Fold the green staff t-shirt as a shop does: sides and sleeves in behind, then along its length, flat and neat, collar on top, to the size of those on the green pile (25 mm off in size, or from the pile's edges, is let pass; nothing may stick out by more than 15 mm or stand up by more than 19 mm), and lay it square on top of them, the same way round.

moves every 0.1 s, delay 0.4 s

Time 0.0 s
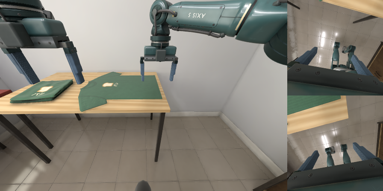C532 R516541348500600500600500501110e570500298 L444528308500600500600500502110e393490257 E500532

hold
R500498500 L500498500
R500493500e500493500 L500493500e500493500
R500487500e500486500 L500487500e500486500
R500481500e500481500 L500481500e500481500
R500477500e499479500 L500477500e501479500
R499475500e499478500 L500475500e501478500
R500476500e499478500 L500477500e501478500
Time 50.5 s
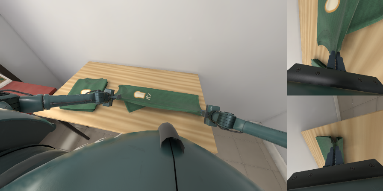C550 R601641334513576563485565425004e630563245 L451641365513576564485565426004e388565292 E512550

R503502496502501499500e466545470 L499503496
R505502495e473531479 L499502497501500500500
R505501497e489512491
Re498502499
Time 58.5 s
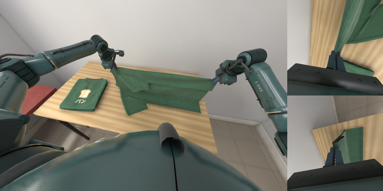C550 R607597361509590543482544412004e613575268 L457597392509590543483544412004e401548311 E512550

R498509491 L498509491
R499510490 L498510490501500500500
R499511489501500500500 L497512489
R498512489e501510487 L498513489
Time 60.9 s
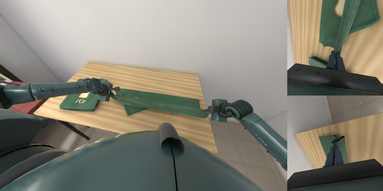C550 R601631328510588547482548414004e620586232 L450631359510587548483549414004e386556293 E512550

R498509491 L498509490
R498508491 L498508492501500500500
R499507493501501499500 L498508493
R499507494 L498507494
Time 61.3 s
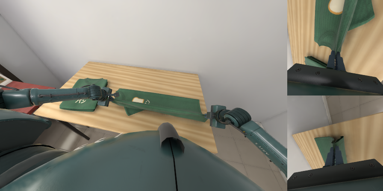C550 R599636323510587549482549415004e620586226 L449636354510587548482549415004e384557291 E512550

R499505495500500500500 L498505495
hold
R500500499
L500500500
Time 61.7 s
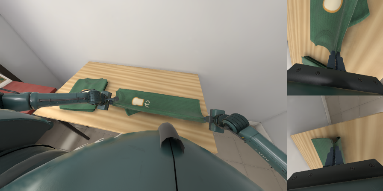C550 R599639319511586549482550415004e620586223 L448640351510587549483550415004e384558289 E512550

hold
hold
R500502499 L500501499
R500504497 L499503497
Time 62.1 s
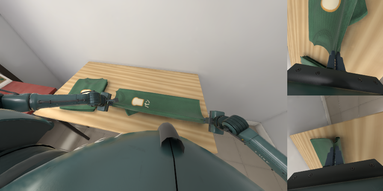C550 R598640318510587549482550415004e620586222 L448641350510587549483550415004e383559289 E512550

R499505496 L499505496
R499506495 L498506495
R499507494 L498508494
R499508494501500500500 L498508493501500500500
R499508493 L499508493
R499509492 L498509493
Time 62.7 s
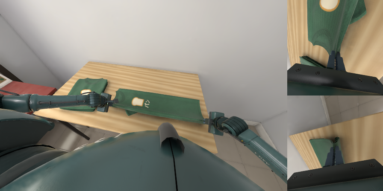C550 R598642318510587549482550415004e620586221 L448642349510587549483550415004e383559288 E512550

R499509493 L498510493
R499510493 L498510493
R498509493e496504493 L498509493501500501500
R499509493 L498508494
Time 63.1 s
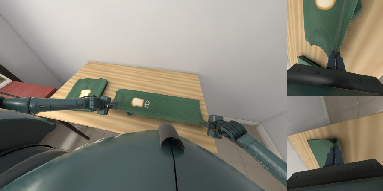C550 R598645315510586550482551416004e619586218 L447646346511586550483551416004e383560287 E512550

R499507494501500499500 L499507494
R499506495 L499506495
R499505496 L498505496
R500504497 L498504497
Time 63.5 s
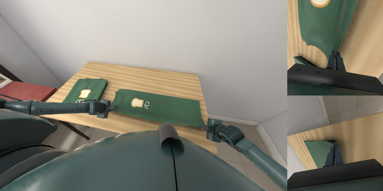C550 R597650311510586550482551416004e618587215 L447650343510586550483551416004e383562286 E512550

R500503498 L499502499
L500501500
R500500500
hold
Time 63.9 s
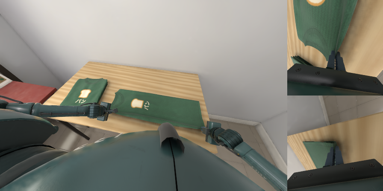C550 R597652309511586551483552416004e617588213 L446652340510586550483551416004e383563286 E512550

hold
hold
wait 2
R500500500500500500510 L500500500500500500510
R500500500500500500504 L499500499500500500504
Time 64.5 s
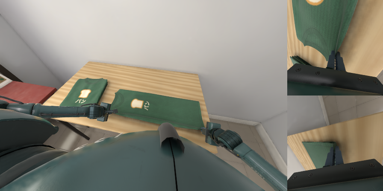C550 R596653309511586551483552416004e617588213 L446653340510586550483551416004e383563286 E512550

R500500499500500500506 L499500499500500500505
hold
R500499500500500500506 L501499500500500500509
R500499500
R500499500500500500506 L500500500500500500506
R500500499 L500500499
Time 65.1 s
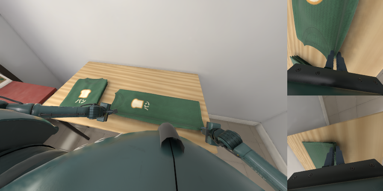C550 R596653309511586551483552416007e617588213 L446653340510586550483551416010e383563285 E512550

hold
hold
hold
R499499498 L499499498
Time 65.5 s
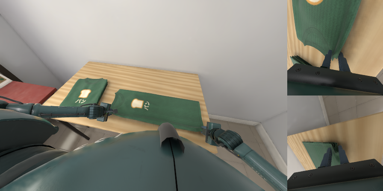C550 R596653309511586551483552416024e617587213 L446653340510586550483551416024e383563285 E512550

R499499495499500501503 L499499495499500500503
R499498493 L499498493
R499497493499500500500 L499497492499500500500
R498495492498500500500 L498495492499500500500
R498493491 L498494491499500500503
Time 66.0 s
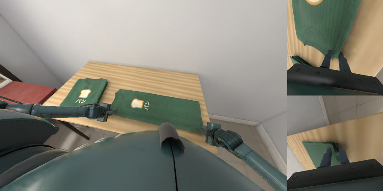C550 R596653308511586551483552416024e617587212 L446653339510586550483551416024e383563285 E512550

R498491491499500500500 L498491491498500500500
R498490491498500500503 L499489492498500500500
R499488493 L499488494498500501500
R499486495498500501506 L500486495498500501507
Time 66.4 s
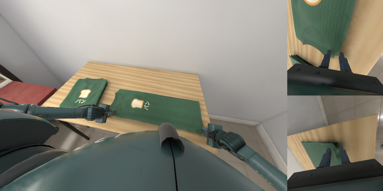C550 R596651305510587549483550415027e619585211 L445651336510587549483550415027e381561284 E512550

R499485496494500502500 L500484496495500501500
R500483496490500502505 L499483496491499501505
R499480497489500502500 L500480497489499501500
R499478497490500502504 L500478497489500502505
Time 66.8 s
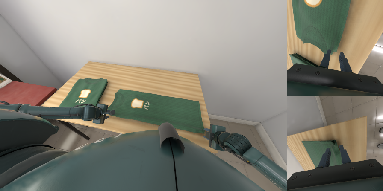C549 R595647301510588547483548414030e621581209 L445647333510588547483548414028e379558282 E512550

R499477497491500502500 L501477497490500502500
R500477497491499502503 L501476497491499501503
R500478497492499501500 L501478497492500501500
R500480498493500501500 L500480498493500501500
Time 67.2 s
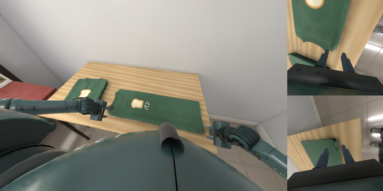C550 R595640299508592538481538410041e625577214 L444640331508592538482539410040e378554282 E512550

R500483499495500501500 L500483499495500501500
R500488499496500501500 L500487499496500500500
R500493499 L500492500
R499498500499500500503 L500498500
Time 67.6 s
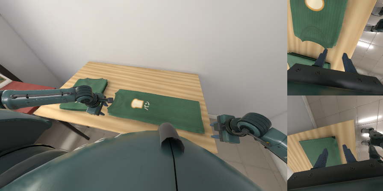C550 R594628298505597523481524405048e627575219 L444629329505597523480524405048e378550282 E512550

hold
hold
hold
hold
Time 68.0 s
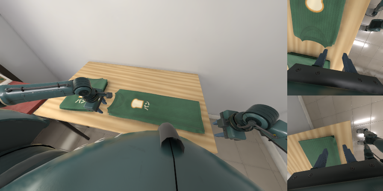C550 R594623297504598517480518404048e628574222 L444623329504598517480518404048e378549283 E512550

B501502500
B504507500
B508514500
B511521500
B514527500
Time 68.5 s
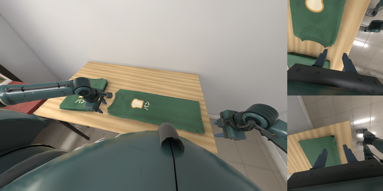C549 R594623297504599517480517403051e628574222 L444623329504598517480518404048e378549283 E512550

B517531500
B518532500
B517531500
B515528500
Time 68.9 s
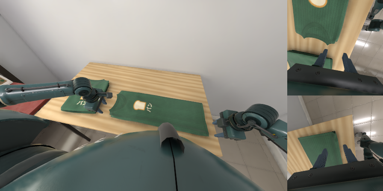C549 R594623297504599517480517403051e627574222 L444623329504598517480518404048e377549283 E512550

B512523500
B509517500
R501500500 B505509500
hold
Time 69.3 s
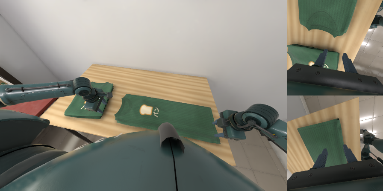C550 R594623297504599517480517403051e629574221 L444623329504598517480518404048e379549281 E512550

L501499499500500501500
hold
hold
hold
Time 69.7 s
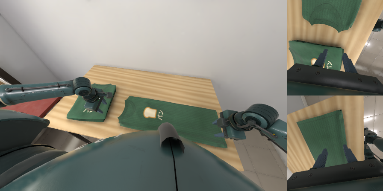C550 R594623297504599517480517403051e628574222 L444623329504598517480518404048e378549282 E512550

R500502500 L500501500
R500507500e500507500 L500507500e500507500
R500515500e500516500 L500516500e500516500
R500521500e500521500 L500522500e500521500
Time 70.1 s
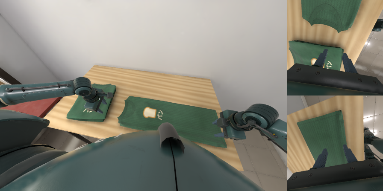C550 R594623297504599517480517403051e628574222 L444623329504598517480518404048e378549283 E512550

R500523500e500521500 L500523500e500521500
R500520500e500520500 L500520500e500520500
R500514500e501517500 L500513500e499517499
L500505500
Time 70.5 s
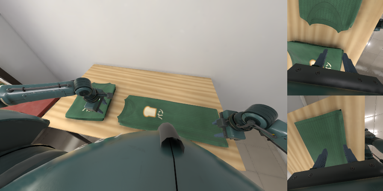C549 R594623298504599517480517403051e627574222 L444623329504598517480518404048e378549283 E512550

hold
hold
hold
R500501500
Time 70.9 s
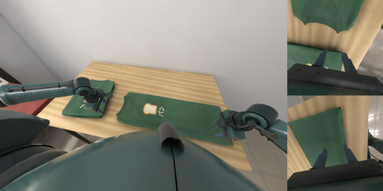C550 R594622297504599517480517403051e628574222 L444623329504598517480517404048e378548283 E512550

R500500501 L501500500
R500499505500497500500 L506499499500497500500
R500497509499495500500 L510497498499495500503
R500496513499493499500 L514496497499493499500
R499496515499492499500 L517496497499492499500
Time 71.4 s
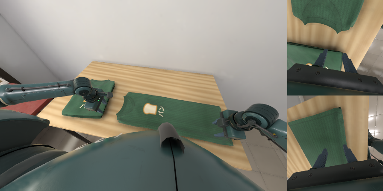C550 R594623298504599517480517403051e628574222 L444623329504598517480518404048e378549283 E512550

R498495517498491499500 L519495496498491499500
R498495519498490499503 L522495496498490499500
R498495520498488499500 L524495495498489499500
R497495521498487499500 L526495494498488499503
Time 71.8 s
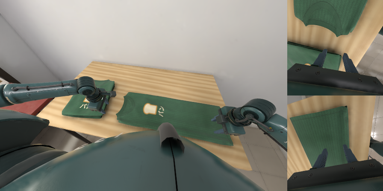C550 R594621302503599516489516402051e627576226 L449621328503599516489516402051e380551286 E512550

R495494523498487499500 L529494494498486499500
R494494524498486499500 L531495494498486499504
R493495525498485499500 L532496494498485499500
R492496525498485499503 L534496493497484499505
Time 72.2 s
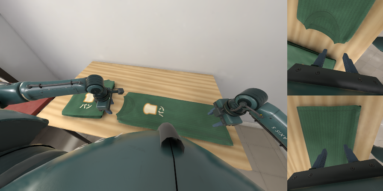C550 R593619309502599513503513401054e624579236 L457619326502599514502514401051e385555293 E512550

R490497524498484499500 L535496492497484499500e532510522
R489497524498483498500 L537497492498484499500e534510521
R489498523498483498500 L538498492498483499500e536513518
R488499522498484499500 L538499492498483498503e537513515
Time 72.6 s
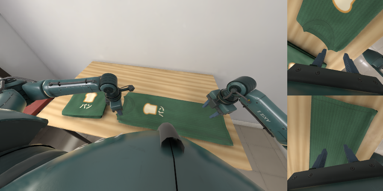C550 R590617320501600510525509404054e620580248 L470617323501599511524510404055e395560302 E512550

R486499522498483499500 L539500491498483499500e538512513
R484500522499483499503 L539501491499483500500e540512511
R482501522500483500500 L539502491499483500500e541512508
R481502520499483500503 L538503491499483500500e539512505
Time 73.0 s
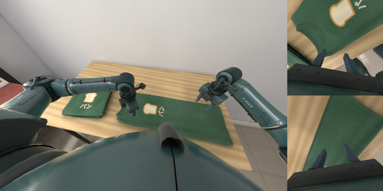C550 R585616332501600506551504414057e615579260 L488615319501600506551505414059e410566311 E512550

R480502519499484500500 L538503491500483499500e539510503
R480503518499485500500 L537503491500484499503e537506502
R479503517500485500500 L535503491499485500500e535497504
R479503517500486500500 L533503492500486500500e533495503
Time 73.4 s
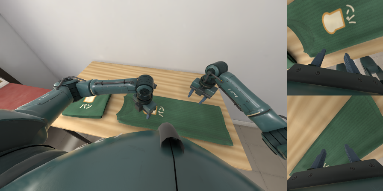C550 R578616341500600504572502430061e608577271 L506616315500600503571503430059e428571316 E512550

R480504515499487500500 L532504491500487499500
R480503513499487500503 L530504492500487499500
R481503512500488500500 L527504493500488500500
R482504511500490500500 L525504493499490500500
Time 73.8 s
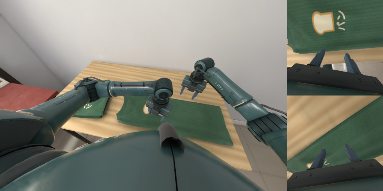C550 R568617349500600502586501449061e600575280 L522617311499600502586502449062e445573318 E512550

R484504509500491500500 L523504493499491499500
R486503508500492500500 L520504494500492499500
R487503506500493500500 L517503495500493499500
R490502504500494500500 L513503497500495500500
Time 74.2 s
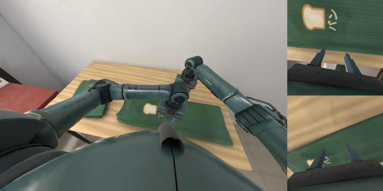C550 R560619355500600501594500467064e592573287 L535619307499600501594501467062e459574316 E512550

R495501503 L507502498
L502500499
hold
L500500500
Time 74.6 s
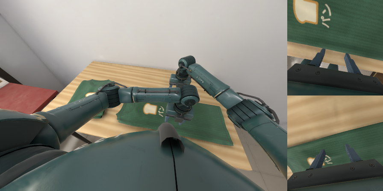C550 R554620358500600500598500478064e586571290 L543620304500600500598500478062e467576313 E512550

R500502500 L500501500
R500505500 L500505500
R500508500 L499509500
R500511500 L499512500
R500514500e495508498 L499513500
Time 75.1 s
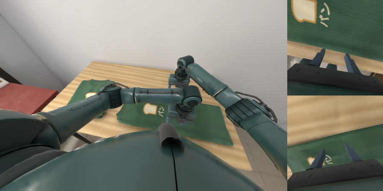C550 R553620359500600500598500480064e585571291 L544620304500600500598500479062e469576313 E512550

R500515500 L499515500
R500516500 L499516499
R500517500 L500517499
R500518500 L499517500
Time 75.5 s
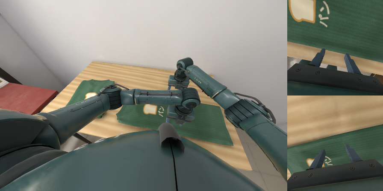C550 R553623359500600500598500480064e585572291 L544623304500600500598500479062e469577312 E512550

R501517500 L499517499e499504498
R500515500 L499517499e499503498
R500514500 L500514500
R500513500 L500512500
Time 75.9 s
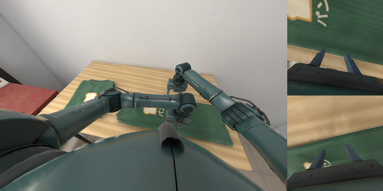C549 R553631359500600500598500480064e583575290 L544631304500600500598500479062e468580310 E512550

R500511500 L499511500
R500508500 L499509499
R500506500 L500507500
R500506500 L500505500
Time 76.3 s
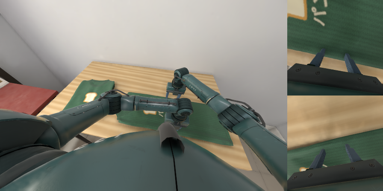C550 R553638359500600500598500480064e581577289 L544638304500600500598500479062e468582309 E512550

R500505500 L500505500
R500504501 L500506500
R500503501 L499506500
L499507500
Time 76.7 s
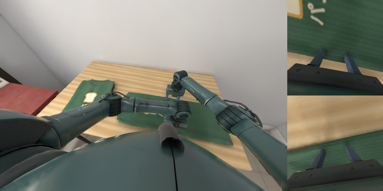C550 R553642359500600500598500480064e580578289 L544642304500600500598500479062e468583308 E512550

hold
hold
hold
hold
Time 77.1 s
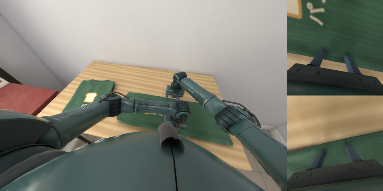C549 R553644359500600500598500480064e579578289 L544642304501600500598499479062e468584308 E512550

hold
R501502501
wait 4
R501502500
R501503500 L499507500500500501500
R501504501 L499506500
R501505501 L500506500500499500500
R501505500
R501506500
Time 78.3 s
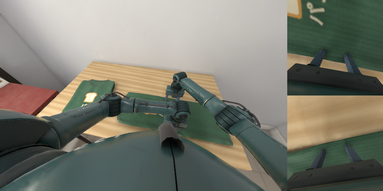C549 R553644359500600500598500480064e579578289 L544642304501600500598499479062e468584308 E512550

hold
hold
R501505500500500500495 L500505500499500500497
R501505500500500500490 L500505500499500500493
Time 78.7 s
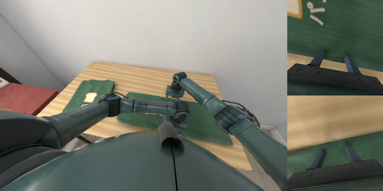C549 R553644359500600500598500480064e579578290 L544642304502600500598498480062e467584308 E512550

hold
R500505500499500500497 L499505500500500501496
hold
R500505499500500501495 L499505500500500501495
hold
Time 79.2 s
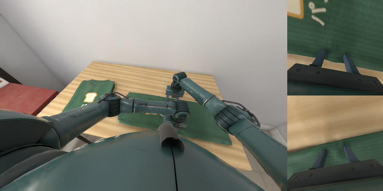C549 R553644359500600501598500480054e579578290 L544642304503600500598497480055e467584308 E512550

hold
hold
R501505499499500500496 L499505500499500500496
hold
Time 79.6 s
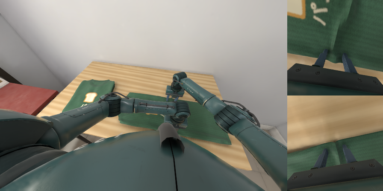C549 R553644359500600501598500480047e579578290 L545642304502600500598498480047e467584308 E512550

R500505500500500500496 L498505501500500501496
L499505500500500501500
R500505499499500500496 L499505500500500500495
hold
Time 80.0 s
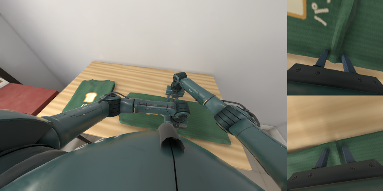C549 R554644359500600500598500480043e579578290 L545642304502600500598498480044e467584308 E512550

R500505499500500500495 L499505501499500501496
hold
hold
R501505499499500500496 L499505500500500500495
